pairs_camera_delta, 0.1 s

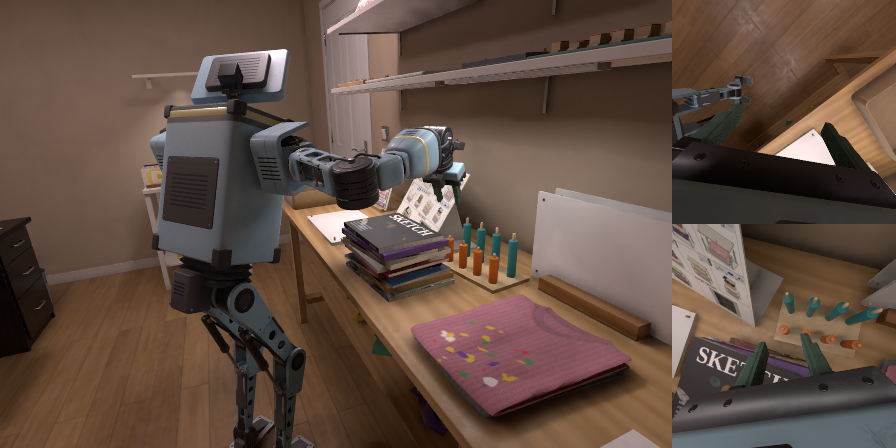R 334 -75 1131, 35 70 62, 76 17 -63, 46. L -387 -270 1678, 7 94 34, 58 -32 75, 110. Base. Camera 535, -7 -95 -31

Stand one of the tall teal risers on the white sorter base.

R: position x=+36 y=+19 z=-34 rotation rx=+1.9 ry=+0.9 rz=-1.5 | L: position x=+0 y=+1 z=+0 rotation rx=-0.1 ry=+0.0 rz=+0.1
